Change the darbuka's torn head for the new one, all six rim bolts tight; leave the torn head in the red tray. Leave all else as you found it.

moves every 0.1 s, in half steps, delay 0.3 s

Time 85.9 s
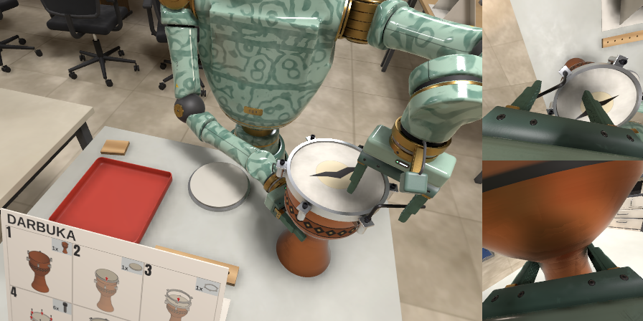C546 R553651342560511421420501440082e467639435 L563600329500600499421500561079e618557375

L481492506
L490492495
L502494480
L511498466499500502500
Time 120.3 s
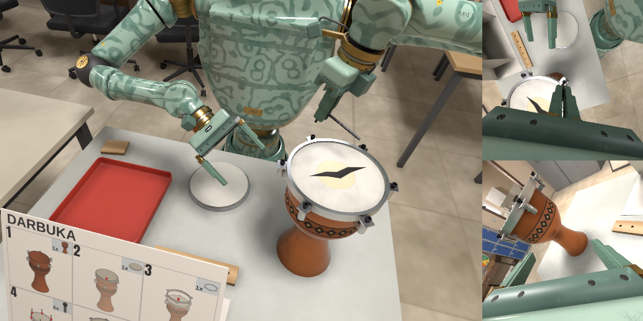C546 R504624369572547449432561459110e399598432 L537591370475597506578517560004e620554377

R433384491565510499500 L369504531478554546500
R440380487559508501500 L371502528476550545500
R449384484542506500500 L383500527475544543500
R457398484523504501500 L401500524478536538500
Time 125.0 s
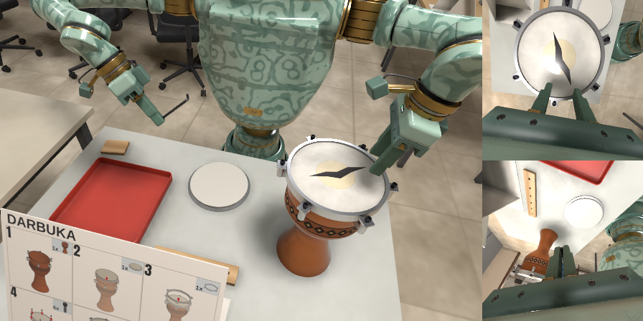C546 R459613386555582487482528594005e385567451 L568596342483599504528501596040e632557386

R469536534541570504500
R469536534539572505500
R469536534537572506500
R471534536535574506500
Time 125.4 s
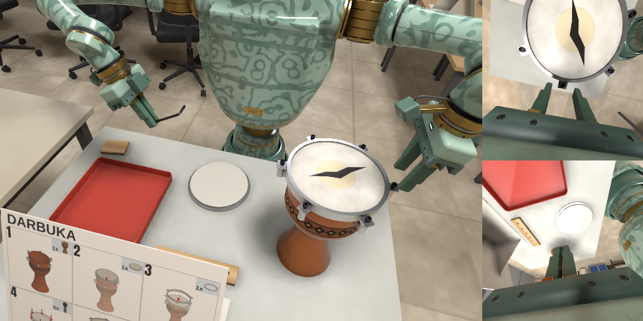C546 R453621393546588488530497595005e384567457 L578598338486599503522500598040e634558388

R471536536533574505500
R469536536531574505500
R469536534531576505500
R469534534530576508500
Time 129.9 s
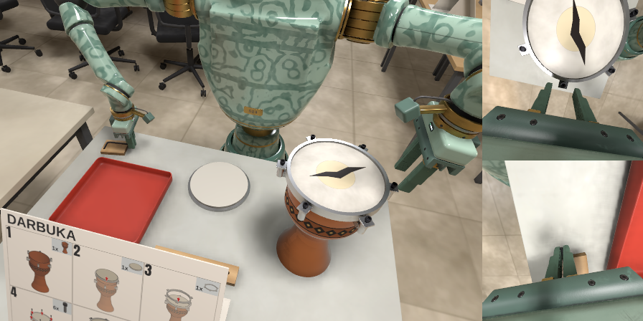C546 R417681435499600501499501400016e384578476 L578598338486599503522500598040e634558387

hold
R500474500500500500511
R503444497500498500500
R522418483499490498500
R547406467499480498500
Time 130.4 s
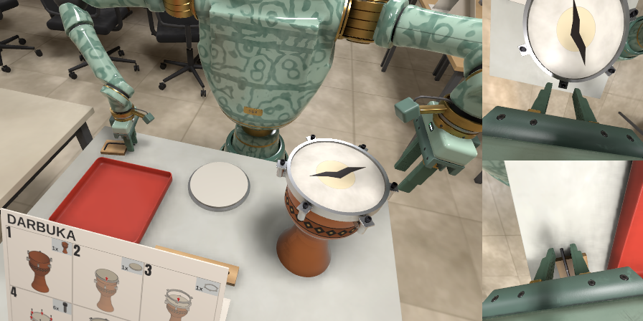C546 R417682435499600501499501400030e384578476 L578598338486599503522500598040e634558387

R566412449499456498500
R580426438499434498500
R588438432499422496500
R591440429497420497500
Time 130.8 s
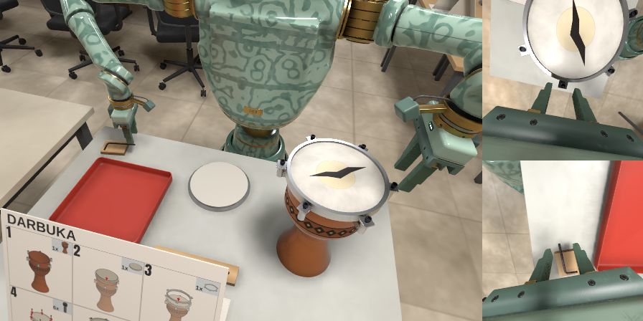C546 R421667432500600500506500400041e384575481 L578598338486599503522500598040e634558387

R591442429497420497500e516490372
R592442431497420497500e527478369
R592442431495420497500e536476376
R592442431495420497500
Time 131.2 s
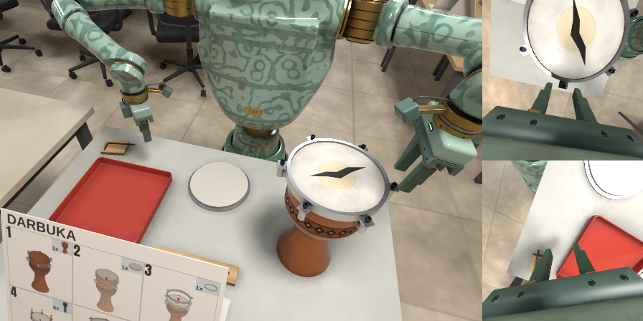C546 R441652416503600499560498420041e385575455 L577598337487599503522500598040e634558387

R591442433495420497500
R591442433494422495500
R591442433493422496500
R590442431493422496500
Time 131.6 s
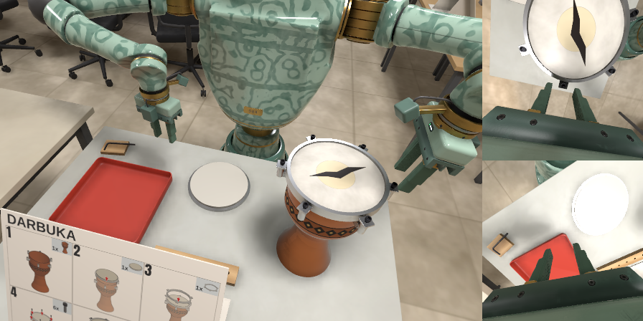C546 R457641403504600499591495460041e391571435 L578598337487599503522500598040e634558387

R590442431493422496500
R591442433491420497500
R589442434489420497500
R588444432489422497500
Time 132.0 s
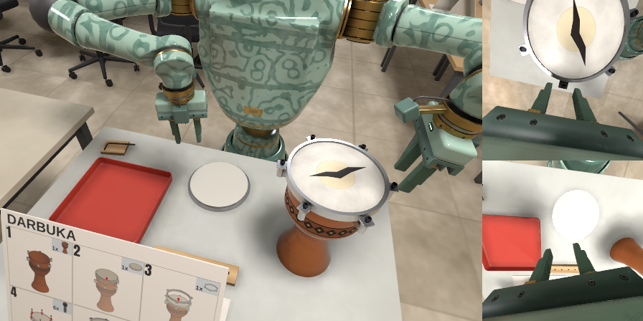C546 R475630389507600498598493516041e404566416 L578598337487599503522500598040e634558387

R588444432489422497500
R588444432489422497500
R588444432487424498500
R586444432487432498500e601500468
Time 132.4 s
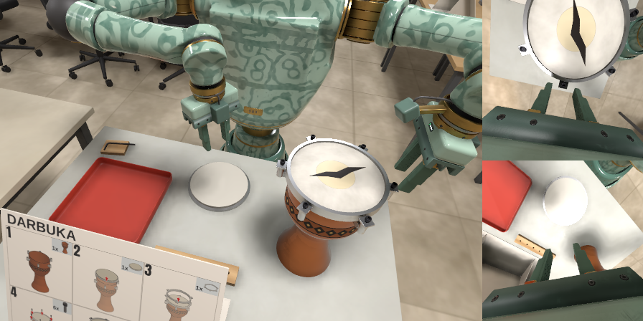C546 R494618375511599498574494567041e421563403 L578598337487599503522500598040e634558387

R581448436491460498500e603492475
R571454443496486499500
R552466457
R533476471
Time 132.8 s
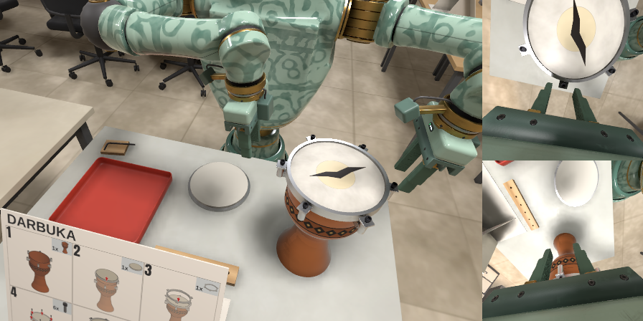C546 R512606360514599498528498596041e442562394 L578598337487599503522500598040e634558387

R514488485
hold
hold
hold
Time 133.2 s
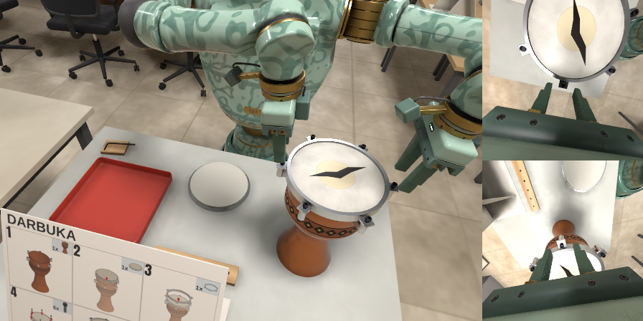C546 R524599351514599498521499598041e458558392 L578598337486599503522500598040e634558387

hold
R499516502 L499512502
R499530502500498500500 L499526504500502500500
R499540502 L499534504
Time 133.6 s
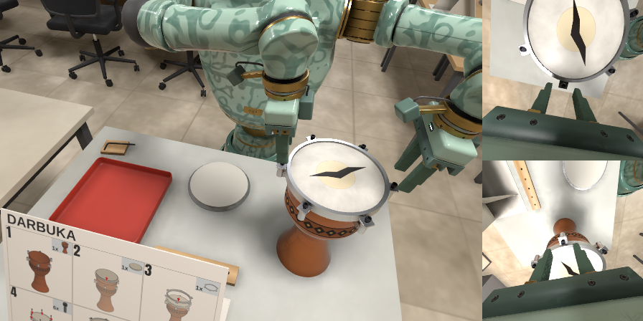C546 R525598350514599497522500598041e459558392 L578598337486599503522500598040e634558387

R499540502 L501534502
R499538502 L501532502
R501532502500500500488 L499528502500500500488
R502520501 L497518503
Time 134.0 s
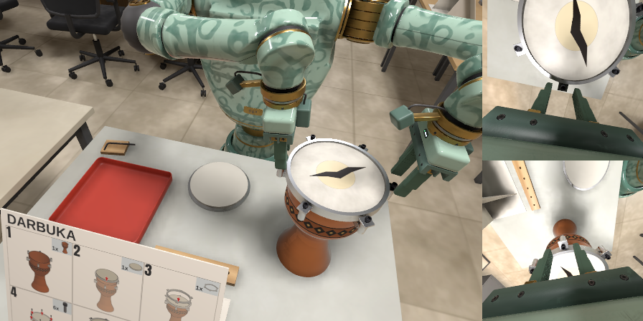C546 R525603350514599497521500598041e458562392 L577603338486599503523500597040e635560388

R506506500 L493506504
R508498500 L493498504
R508498500500500500464 L492498502500500500472
L492498502
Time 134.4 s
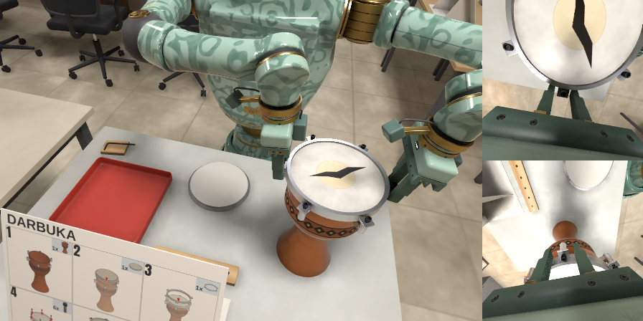C546 R525610350514599497521500598041e458566392 L577609338487599503523500597028e635563388

hold
hold
hold
hold
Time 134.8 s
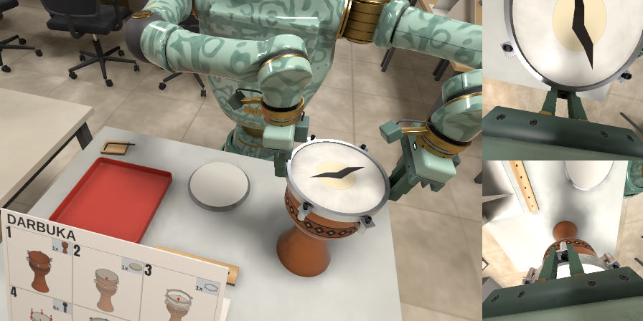C546 R525610350513599497521500598020e459566392 L577609338487599503522500597020e635563387

hold
R509488502 L491490505
R509480502 L491480505
R507474502 L491474505
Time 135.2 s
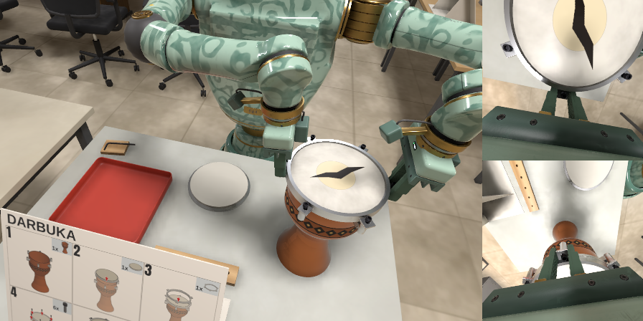C546 R525610350513599497521500598020e459566392 L577609338487599503522500597020e635563387

R507476502 L489476505
R507482502 L489484505
hold
R509496502 L491496505
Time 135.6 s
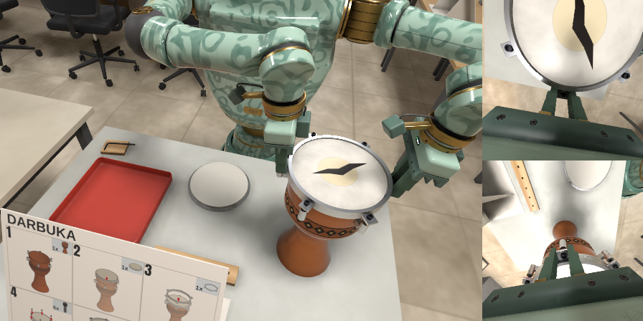C546 R525607350513599497521500598020e459564392 L577606338488599503522500597020e635561387

hold
hold
R507478502 L491478505
R507462502 L491462505
R507458502 L491458505
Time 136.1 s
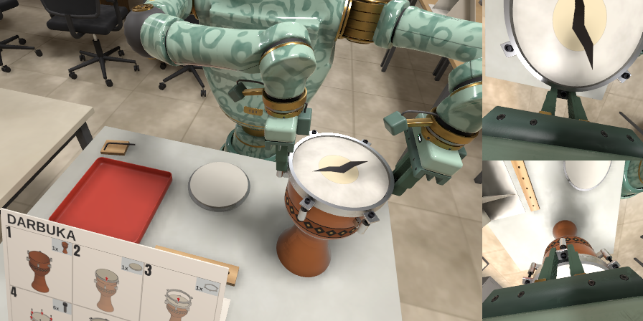C546 R525606350513599498521500598020e459563392 L577605338488599503522500598020e634561387

R507466502 L491466505
R509478502 L490478503
hold
hold
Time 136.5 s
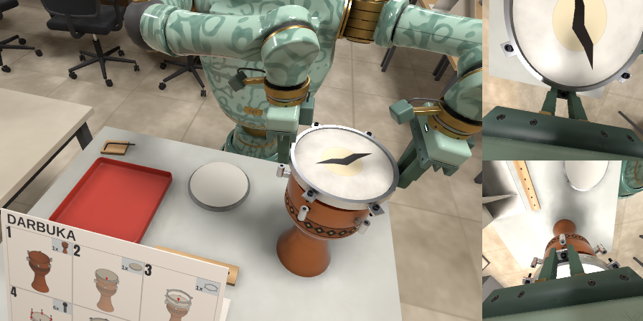C546 R525600350513599497521500598020e460559392 L577598338488599503522500597020e634558387

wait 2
B500499500
B500497500
B500495500
B500494500
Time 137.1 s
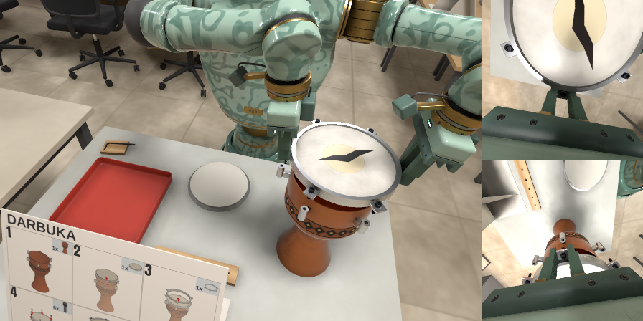C546 R525599350513599497521500598020e460558392 L577597338488599503522500597020e633558387

B500493499
B499492499
B499491500
B500490500
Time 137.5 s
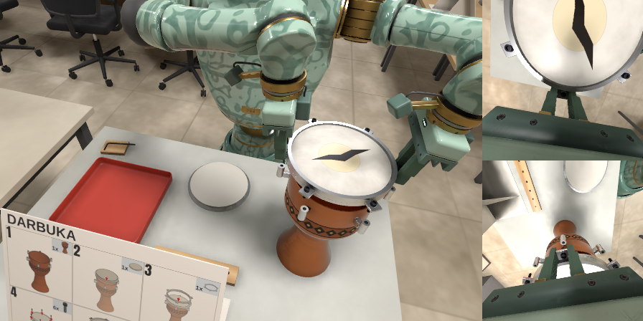C546 R523599351513599497521500598020e458558393 L574597338488599503523500597020e631558387

B500489500
B500489499
B499489499
B499490499
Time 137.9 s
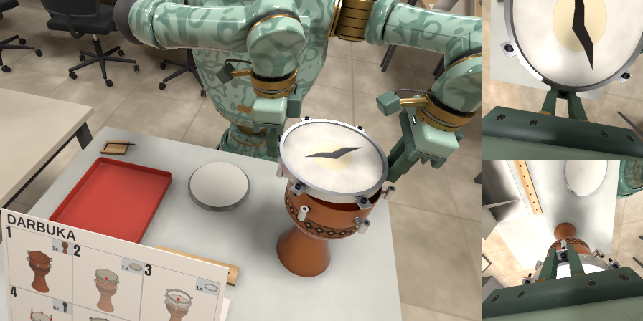C546 R519599352513599497521500598020e455558394 L571597339488599503523500597020e628558388

B500490500
L491496505 B500490500
B500491500
B500492499
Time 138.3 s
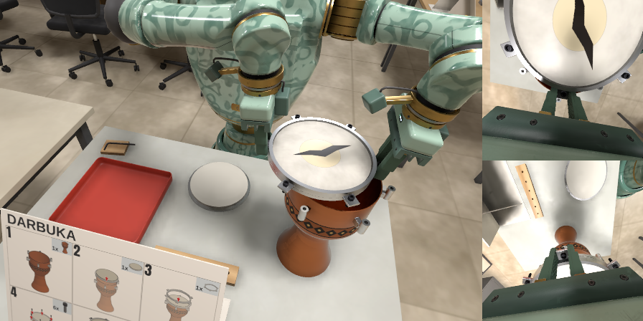C546 R514599353513599497522500598020e450558395 L566597341488599503523500597020e623558389

B500493499
B499495500
B500496500
hold
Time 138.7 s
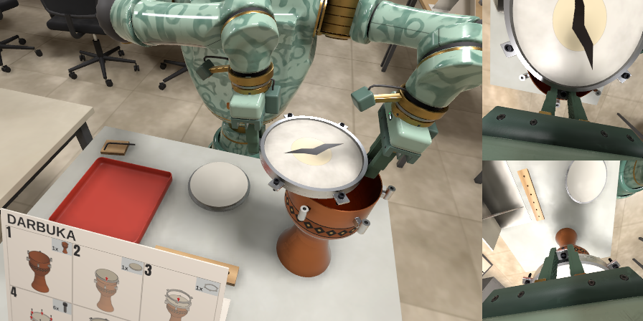C546 R511599354513599497522500598020e447558396 L563597341488599503523500597020e620558390

hold
B499499500
B499497500
B500494500
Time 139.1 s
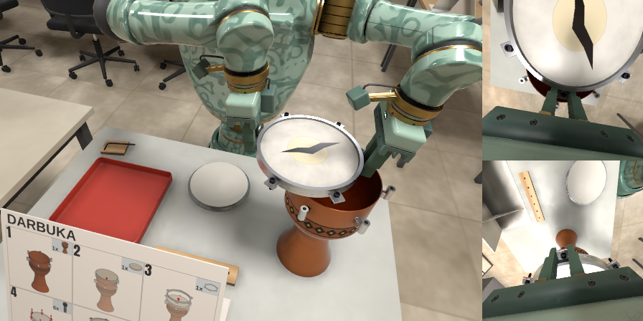C546 R510599354513599497522500598020e445558397 L561597342488599503523500597020e618558390

B500492500
B500491499
B500491499
B500490500
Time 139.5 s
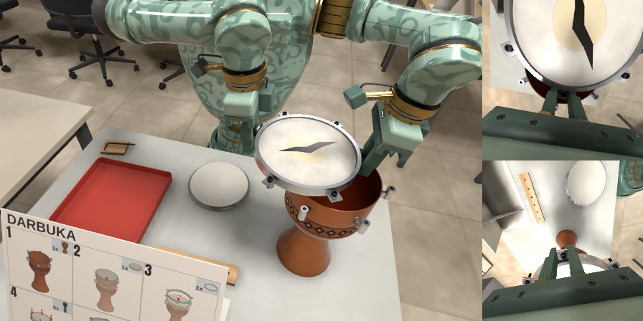C546 R508599355513599497522500598020e444558397 L560597342488599503523500597020e617558391

B499490500
B499490499
B500492499
B500493500
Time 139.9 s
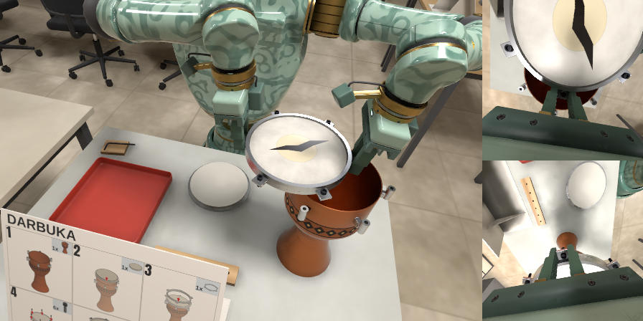C546 R504599356513599497522500598020e439558398 L555597343488599503523500597020e612558392

B500495500
B500497500
hold
hold
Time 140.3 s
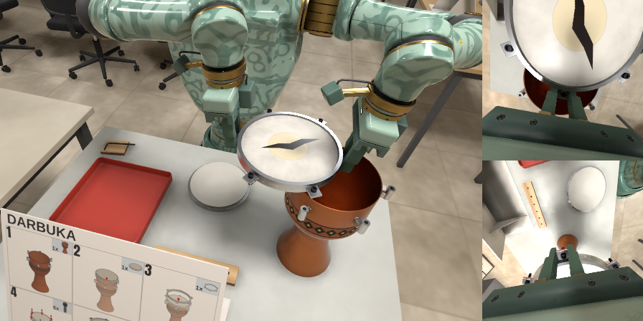C546 R501599356513599497522500598020e437558399 L552597344488599503523500597020e610558392

R486496508 L467496510
R458496513 L441496518
R429496515499494496500 L415494530501494502500
R414496513499488498500 L403496538501490502500
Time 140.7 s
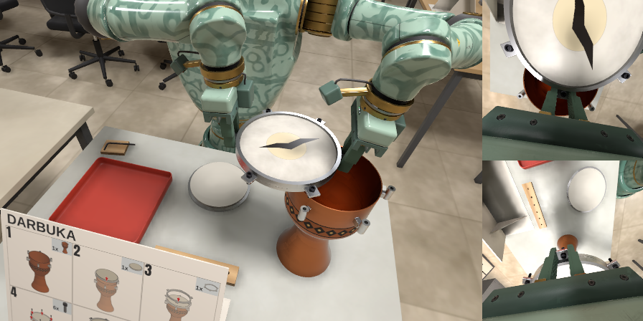C546 R500599357513599497522500598020e436558399 L552597344488599503523500597020e609558393

R410496512499484498500 L398496543501486504500
R409496511499484498500 L396496544501486504500
R407496511501484498500 L396496544501486504500
R407496511501484498500 L394496544501486504500
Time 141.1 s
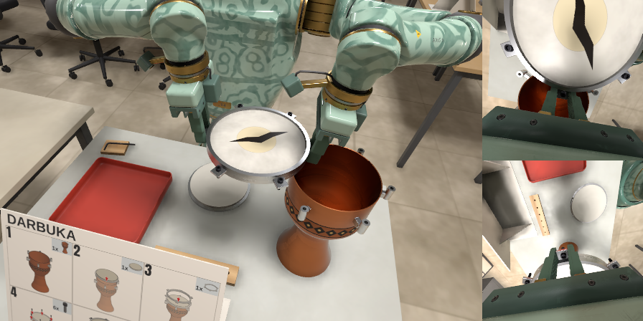C546 R484599359513599497516500599020e422559401 L536597349488599502517500598020e603556388

R409500511499484498500 L396500544501486504500
R411506510499484498500 L399506545501486504500
R414518511499484498500 L401516544501486504500
R417530508499484498500 L404528541501486504500
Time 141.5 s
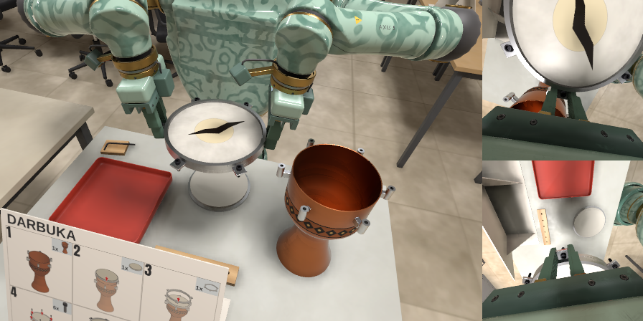C546 R461599361513599499503500600020e402562408 L514598358488599500504501600020e589550380

R425546506499484498500e455552530 L410544540501486504500
R430558504499484498500 L417556537501486504500
R439566504499486498500 L425564535501486504500
R444570502499486498500 L429570536499486504500
